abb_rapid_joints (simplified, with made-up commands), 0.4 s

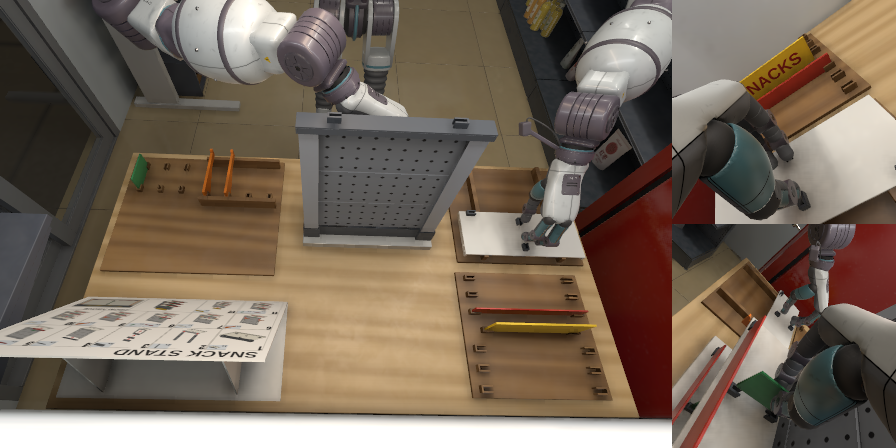R joints 69 37 -62 108 75 -62 -34, 641 22 1067, 29 6 -95, 0 100 6, 0, tips 22 48 153, 31 67 155, 5 68 154. L joints 67 65 -74 102 45 -50 49, 700 382 933, 1 1 -100, -100 1 -1, 24, tips 21 -36 153, 30 -80 154, 5 -80 154. Torso joints 557. Base. Camera 1081 -80 1639, -46 3 -89, -1 100 4
T_ROB_R: MoveAbsJ [68.7,36.7,-61.6,108.1,74.8,-61.9,-33.5], v10, fine, tool0;
T_ROB_R: g_MoveTo 0.0;
T_ROB_R: Set_thumb [21.5,48.2,153.2];
T_ROB_R: Set_index [30.6,66.6,154.8];
T_ROB_R: Set_middle [5.4,68.1,154.2];
T_ROB_L: MoveAbsJ [66.5,65.1,-74.2,101.8,45.5,-50.4,48.6], v10, fine, tool0;
T_ROB_L: g_MoveTo 24.3;
T_ROB_L: Set_thumb [21.0,-35.6,152.8];
T_ROB_L: Set_index [29.7,-80.4,154.2];
T_ROB_L: Set_middle [5.4,-80.3,154.1];
Set_torso [556.6];
Set_base [0.0,0.0,0.0];

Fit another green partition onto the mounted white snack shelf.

T_ROB_R: MoveAbsJ [67.9,36.7,-61.9,108.2,73.3,-61.1,-33.2], v30, fine, tool0;
T_ROB_R: Set_thumb [23.4,64.8,147.7];
T_ROB_R: Set_index [29.7,55.5,150.9];
T_ROB_R: Set_middle [5.8,62.4,151.4];
T_ROB_L: g_MoveTo 57.9;
T_ROB_L: Set_thumb [21.5,-16.8,152.8];
T_ROB_L: Set_index [29.7,-98.4,154.2];
T_ROB_L: Set_middle [5.4,-98.5,154.1];
Set_base [0.0,0.1,0.0];
